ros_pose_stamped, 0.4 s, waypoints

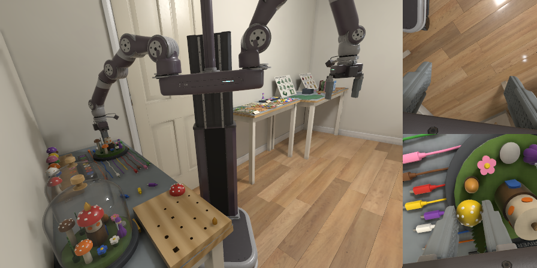R -104 -665 852, 0 0 -100, 73 69 1, 32. L 66 545 1058, 0 0 -100, 0 100 0, 94. Base. Camera 879 25 1199, -94 -10 -32, -8 99 -8
right_pose: {position: {x: -0.1041, y: -0.6650, z: 0.8524}, orientation: {x: 0.397, y: 0.918, z: 0.003, w: 0.001}}
right_gripper: {position: 0.0322}
left_pose: {position: {x: 0.0663, y: 0.5454, z: 1.0578}, orientation: {x: 0.000, y: 1.000, z: 0.000, w: 0.000}}
left_gripper: {position: 0.0940}
base: {forward: 0.0000, left: 0.0000, turn_left: 0.000}

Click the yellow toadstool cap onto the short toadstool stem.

right_pose: {position: {x: -0.1042, y: -0.6647, z: 0.8464}, orientation: {x: 0.397, y: 0.918, z: 0.003, w: 0.001}}
right_gripper: {position: 0.0472}
left_pose: {position: {x: 0.0663, y: 0.5456, z: 1.0576}, orientation: {x: 0.000, y: 1.000, z: 0.000, w: 0.000}}
